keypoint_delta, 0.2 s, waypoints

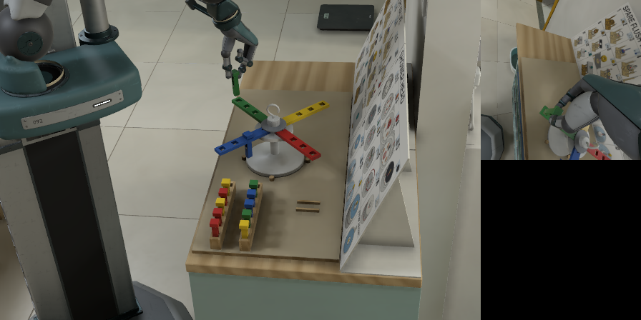R -68 879 1558, -24 95 -21, 80 31 51, 5, tips 15 32 124, 16 59 125, 7 45 64. Base. Camera 1061, -4 59 81, 100 6 0

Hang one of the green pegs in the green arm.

R502506499504502504496499498t501509497i501490497m500500500
